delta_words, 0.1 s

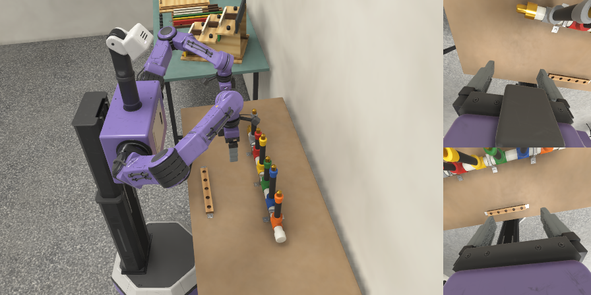R -5 1021 1065, 1 100 0, 13 0 -99, 94. L -28 1127 1484, 0 100 0, 13 0 -99, 94. Base. Camera 2146, -3 69 72, 100 4 0

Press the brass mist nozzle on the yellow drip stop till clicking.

R left 28 down 2 near 34 tipleft 1 L tipaway 0 B500500500
